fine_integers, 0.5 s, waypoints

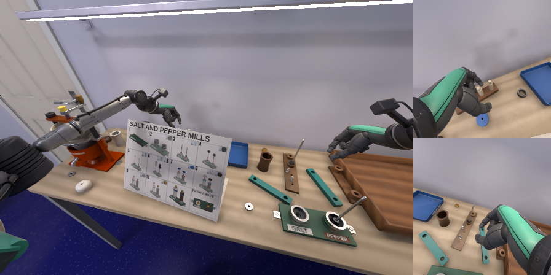R 515 -292 198, 5 33 -94, 99 -16 -1, 8, tips 15 31 124, 15 63 126, 6 44 74, -10 40 66, -21 39 59. L 640 288 152, 0 -39 -92, -100 -1 0, 31, tips 15 -15 125, 15 -78 126, 6 -44 74, -10 -40 66, -21 -39 60. Base. Camera 123 20 505, 77 19 -61, 22 -98 -2
51521,-29180,19806,-22085,-18693,-3735,784,1476,3061,12404,1512,6330,12551,610,4358,7441,-970,4010,6555,-2148,3889,5942,64005,28786,15249,20160,-19858,4088,3052,1495,-1518,12451,1524,-7787,12550,617,-4353,7425,-980,-4004,6615,-2116,-3910,5967,0,0,0

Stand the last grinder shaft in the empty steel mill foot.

61449,-26899,19615,-24682,-15829,-4315,803,1470,3128,12406,1466,6361,12548,573,4358,7377,-975,3997,6557,-2119,3908,5856,64020,28786,15233,20150,-19854,4094,3067,1490,-1496,12451,1506,-7749,12558,637,-4368,7395,-984,-4004,6667,-2080,-3881,5990,-7,9,3
